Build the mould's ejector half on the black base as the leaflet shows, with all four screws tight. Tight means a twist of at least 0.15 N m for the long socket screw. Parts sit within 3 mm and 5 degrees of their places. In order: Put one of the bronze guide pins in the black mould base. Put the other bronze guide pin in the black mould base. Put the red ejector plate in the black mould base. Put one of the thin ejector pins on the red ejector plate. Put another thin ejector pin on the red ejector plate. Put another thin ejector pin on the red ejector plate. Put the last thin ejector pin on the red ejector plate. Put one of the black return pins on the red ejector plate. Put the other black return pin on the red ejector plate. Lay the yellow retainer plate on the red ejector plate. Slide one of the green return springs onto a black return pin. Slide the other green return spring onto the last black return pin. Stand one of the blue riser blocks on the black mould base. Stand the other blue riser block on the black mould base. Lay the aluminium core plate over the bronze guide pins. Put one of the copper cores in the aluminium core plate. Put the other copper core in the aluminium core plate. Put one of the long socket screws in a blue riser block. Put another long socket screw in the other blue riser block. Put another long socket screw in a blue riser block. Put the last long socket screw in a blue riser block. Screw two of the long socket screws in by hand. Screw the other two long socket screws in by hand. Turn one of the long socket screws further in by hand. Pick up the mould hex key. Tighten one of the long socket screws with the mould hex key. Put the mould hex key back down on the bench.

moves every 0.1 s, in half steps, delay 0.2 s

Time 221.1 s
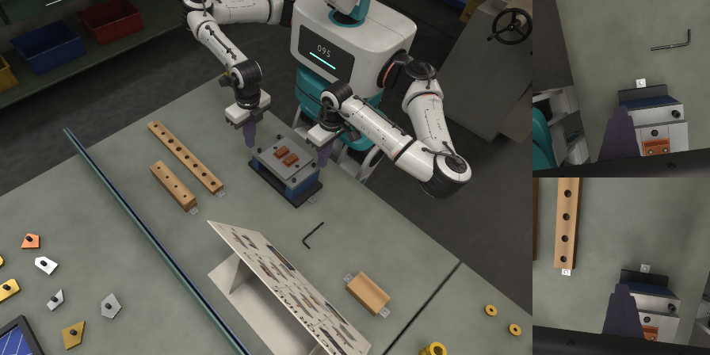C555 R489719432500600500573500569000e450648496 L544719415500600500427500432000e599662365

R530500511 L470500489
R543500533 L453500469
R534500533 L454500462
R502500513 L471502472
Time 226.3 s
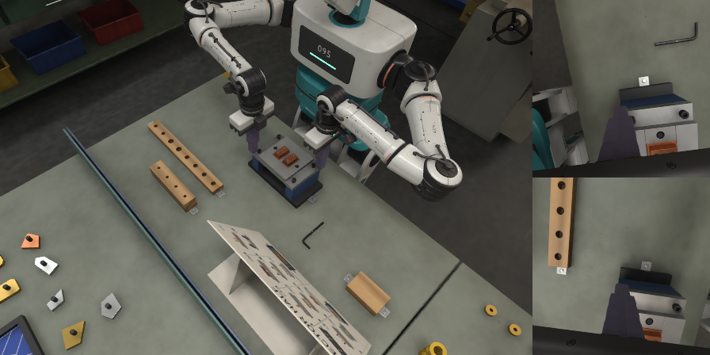C555 R493721434498600500574501568000e451648495 L542721416504600501426504433000e595663366

R474502493 L509500505
R467500476 L530500527
R484498473 L523500531
R506498484 L498500520
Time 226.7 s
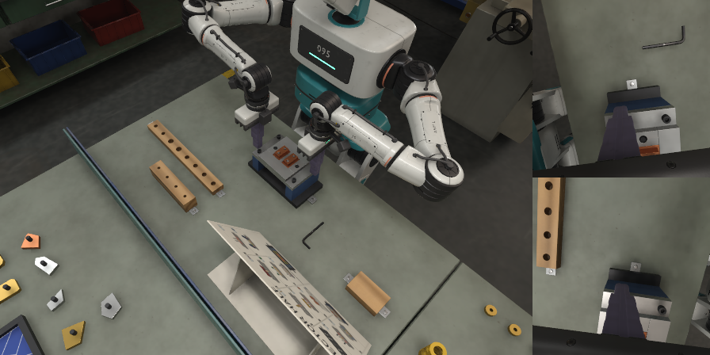C555 R492721435500600500573500568000e450649496 L540721412500600500427500432000e598663365

R525500508 L473500494
R537502528 L459500480
R533502532 L460500473
R524502527 L481502486
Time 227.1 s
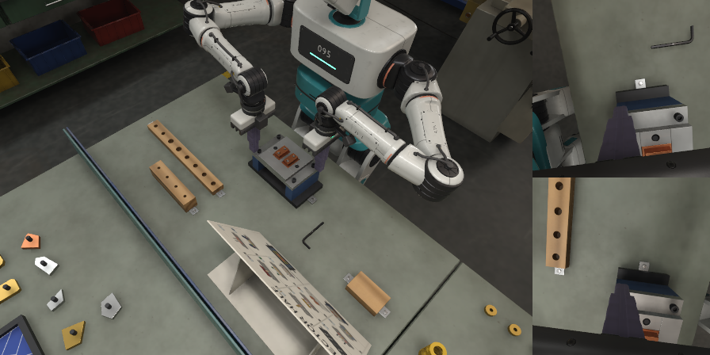C555 R492721433497600499574503567000e450648495 L542721414504600500427503432000e595663366

R480498495e495496512 L519502509
R466500472 L536500526
R481500470 L523500531
R508502485 L497500519
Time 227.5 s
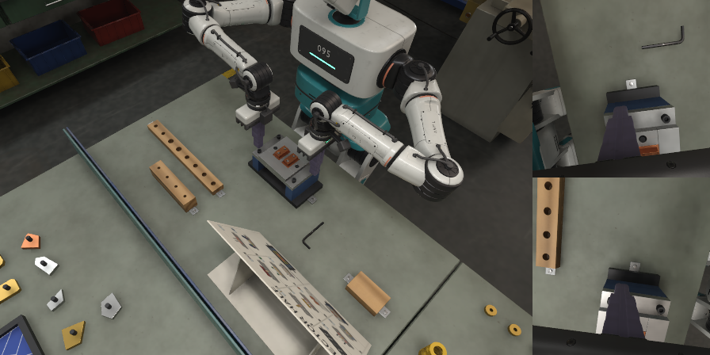C555 R492721435499600500573501568000e450648496 L540721412500600500427500432000e598663365

R526500510 L473500494
R540500530 L456500474
R542502546 L448500453
R525502544 L446502441e507496501
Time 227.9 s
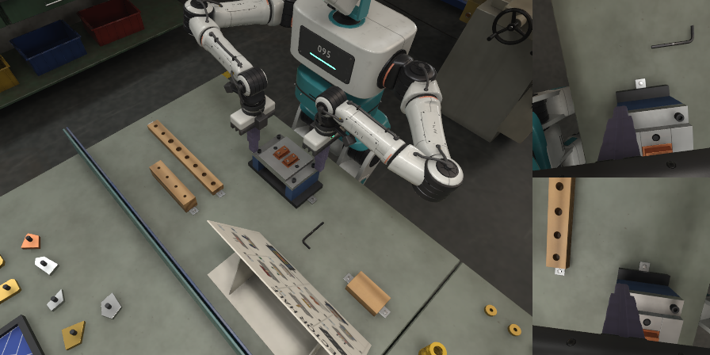C555 R492721434497600500574502567000e451648495 L541721414503600500427503432000e596664366

R504500528 L478500462
hold
hold
hold
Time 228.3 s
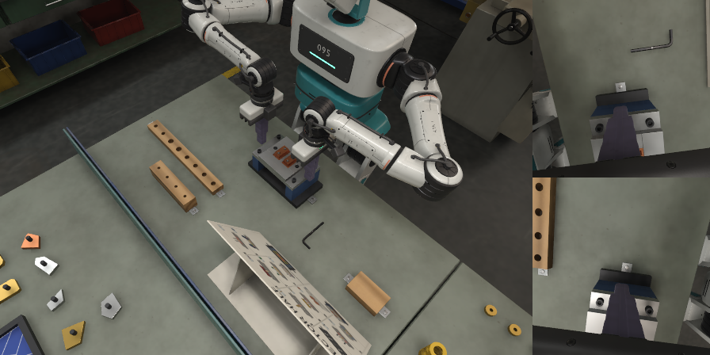C555 R498721441499600500573501568000e449647498 L533721405501600500427501432000e597663366

R527500521 L476500484
R552500538 L460500473
R544500523 L465502485
R527500503 L476500500
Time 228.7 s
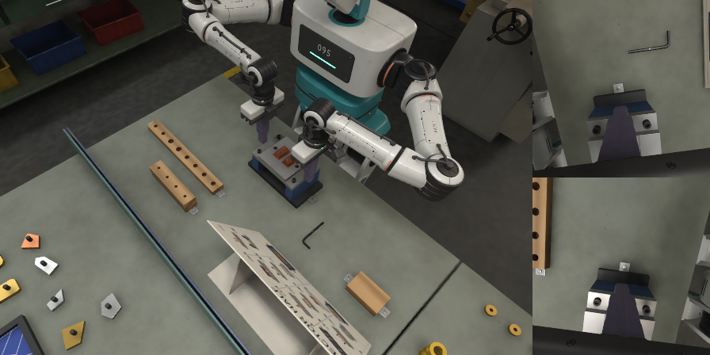C555 R502721444500600500573500568000e450647497 L530721403500600500427500432000e594663366

R532502512 L468500488
R543502533 L453500469
R534502531 L455500463
R503502511 L467502465
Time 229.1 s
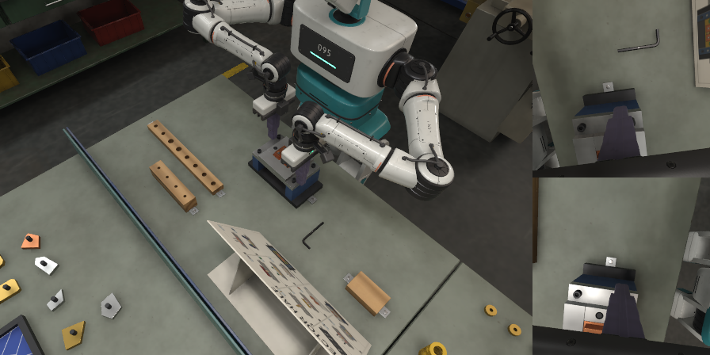C555 R508721448498600500574502568000e451646494 L527721401504600501427504432000e590663366

R467502486 L510502506
R460498470 L537500533
R478498467 L526500537
R505500483e509494487 L497500521
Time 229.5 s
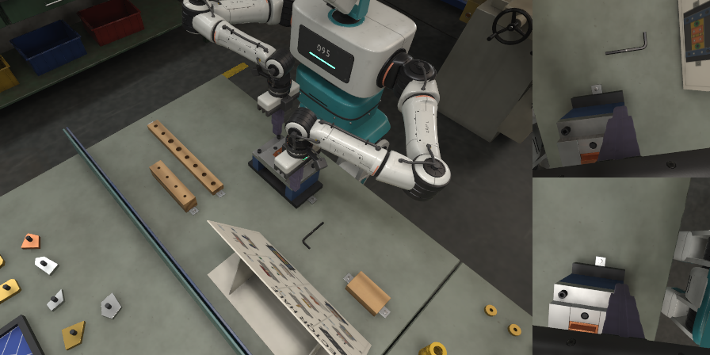C555 R507721449500600500573500568000e450647497 L525721398501600500427500431000e592664366

R528502511e511488488 L471500493e479494505
R543502533 L455502473
R536502535 L462502471
R505500515 L481502486
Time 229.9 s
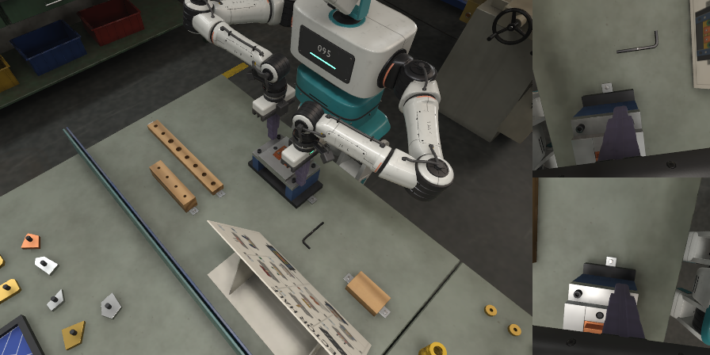C555 R508721448498600500574501568000e451646495 L526721399503600499427502431000e590663366

R474500490 L518500513
R461500468 L537500533
R478500467 L526500537
R505500483 L498500523
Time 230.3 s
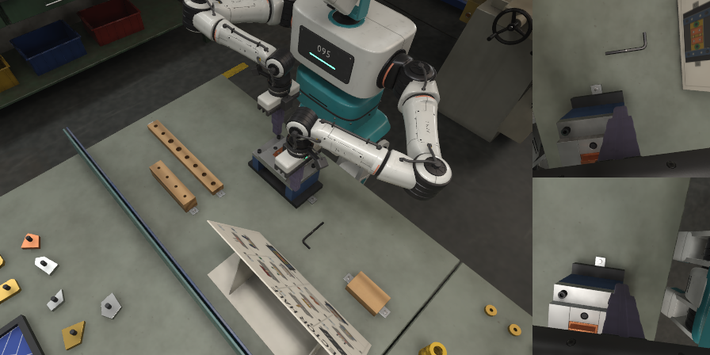C555 R507721449500600500573500568000e450647497 L525721398500600499427500431000e593663366

R528500511 L471500493
R543500533 L453502469
R536500532 L455502463
R504500514 L482500487
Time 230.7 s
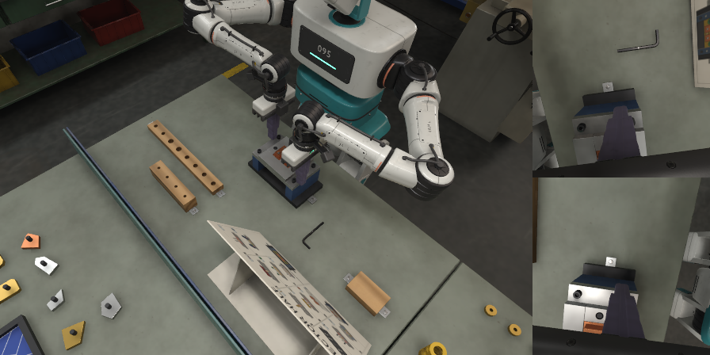C555 R508721448498600501573501568000e451646495 L526721400503600499427502432000e590663366

R473500492 L518500513
R461500468 L539500532
R478500467 L526500537
R505500483e508496485 L497500521
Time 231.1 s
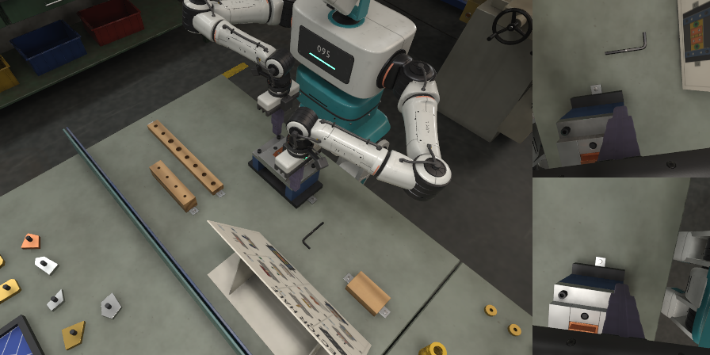C555 R507721449500600500573500568000e450647497 L525721398500600500427500432000e593664366

R529500512e510488485 L470500492
R543500533 L453500469
R536500532 L455502463
R504500514 L481502486
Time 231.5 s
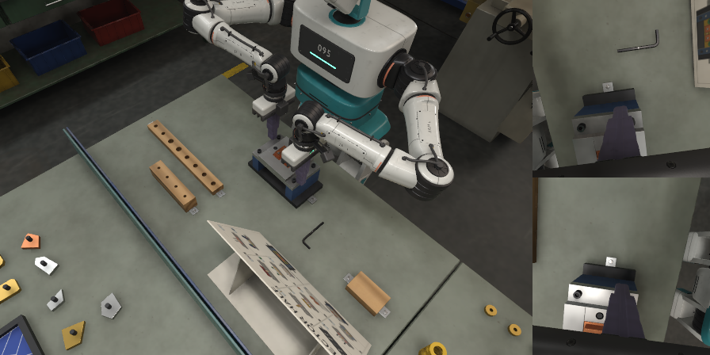C555 R508721448498600501573501568000e451646495 L526721400503600499427502431000e590664366

R471500490 L518502513
R461500468 L540500533e527492497
R478500467 L526500537e513494498
R506500484 L497500521
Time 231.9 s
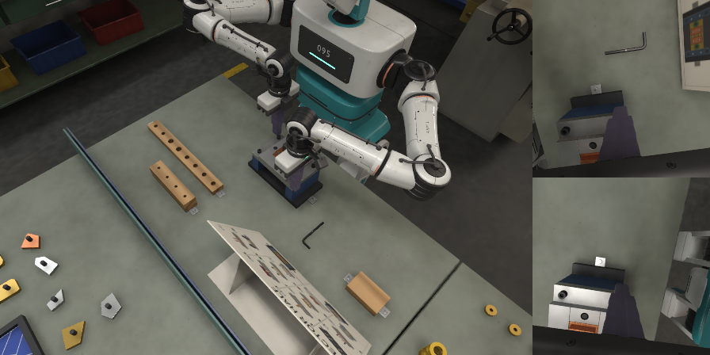C555 R507721449500600500573500568000e450647497 L525721398500600499427500431000e593663366

R529500512 L470500492
R543500533 L453502469
R534500531 L457502461
R504500514 L481500486
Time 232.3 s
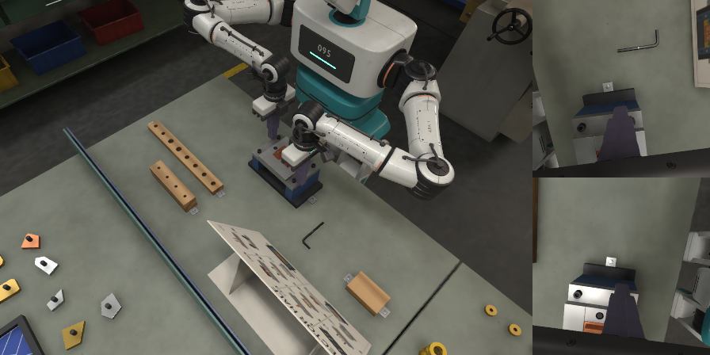C555 R508721448498600501573501568000e451646495 L526721400503600499427502432000e590663366

R473500492 L515500510
R460500467 L534500531
R477500466 L523502534
R506500484 L497500521
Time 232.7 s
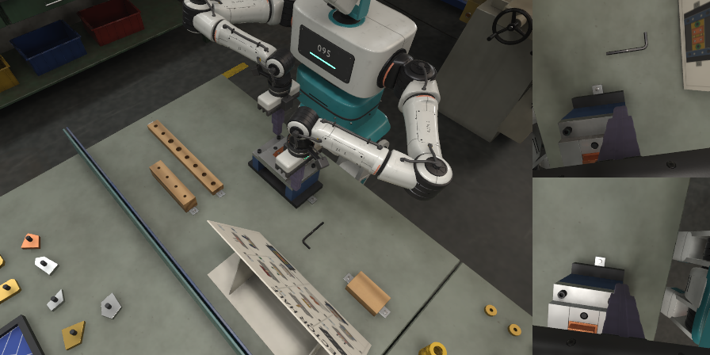C555 R507721449500600500573500568000e450647497 L525721398500600500427500432000e593663366

R529500512e509490487 L470500492
R543500533e508486491 L454500467
R536500532 L456502456
R505502512 L465502464
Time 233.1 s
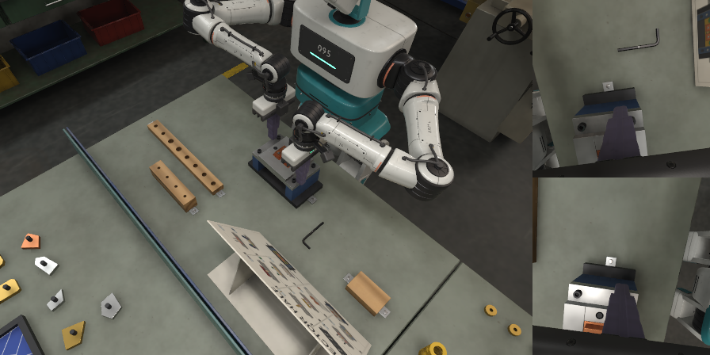C555 R508721448498600500573501568000e451646495 L527721402504600501426504433000e590664366

R470502489 L509502508
R460500470 L534500531
R477498469 L526502537
R503500484 L497500521
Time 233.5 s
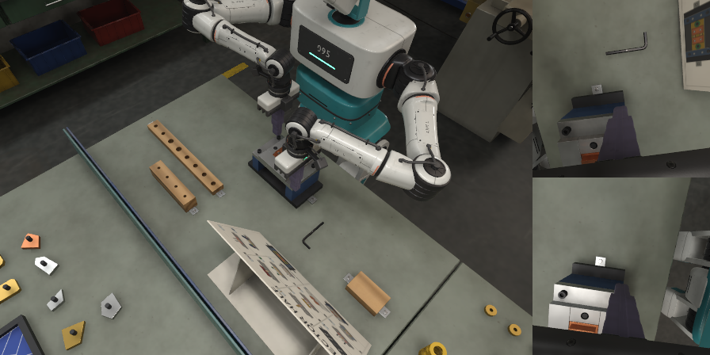C555 R507721449500600500573500568000e450647497 L525721398501600500427500431000e592664366

R530500511 L470500492
R543502533 L453500469e476494503
R537502533 L455502457
R508502515 L467502471
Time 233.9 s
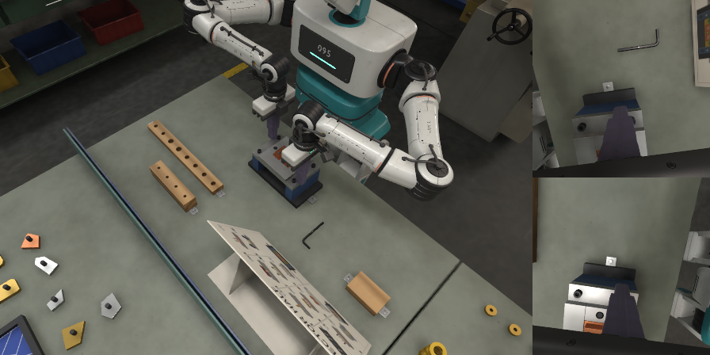C555 R508721448498600500574501568000e451646495 L527721401504600501427503432000e590663366

R474500493 L510500506
R466500475 L525500523
R481500473 L517500526
R508500485 L494500519
